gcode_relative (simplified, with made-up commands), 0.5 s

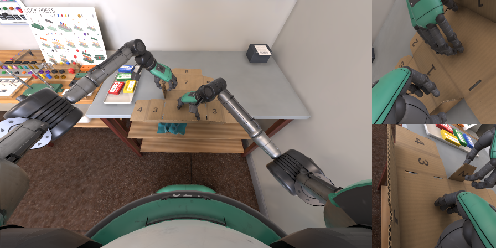R 491 -14 818, -1 -3 -100, 61 79 -3, 96, tips 15 -12 123, 21 106 124, 4 106 125, -13 107 122, -28 104 102. L 617 112 864, 25 14 -96, 6 99 16, 36, tips 17 -28 125, 22 -71 126, 4 -87 126, -12 -89 122, -26 -81 110. Base. Head 0 52. Camera 114 -1 1305, 53 0 -84, 0 -100 0

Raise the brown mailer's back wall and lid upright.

T2 G91 G1 X0.0 Y0.0 Z0.0 A0.0 B0.0 C0.0 S0.0
T2 M100 (thumb) 3.4 -23.5 -7.4
T2 M100 (index) -1.1 16.9 -5.8
T2 M100 (middle) 0.0 -2.0 -0.5
T2 M100 (little) -1.1 -5.7 0.1
